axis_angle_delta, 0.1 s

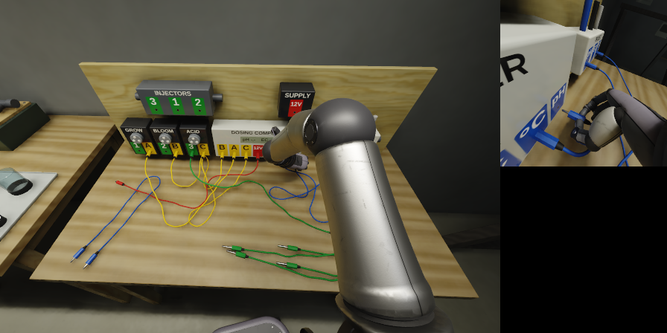R 591 -284 56, 51 -10 -85, -30 -95 -7, 2, tips 14 28 91, 15 46 93, 6 38 53, -8 37 47. Base. Head -12 48. Camera 129 -18 602, 65 -14 -74, -21 -98 0

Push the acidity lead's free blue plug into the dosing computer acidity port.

position: 0.0 0.0 0.0; rotation: -0.35 -0.78 0.53 0.1; gripper: 0.0; thumb: 0.3 1.9 -1.1; index: 0.4 -1.8 -1.3; middle: 0.0 0.0 0.0; ring: 0.0 0.0 0.0
base: 0.0 0.0 0.0
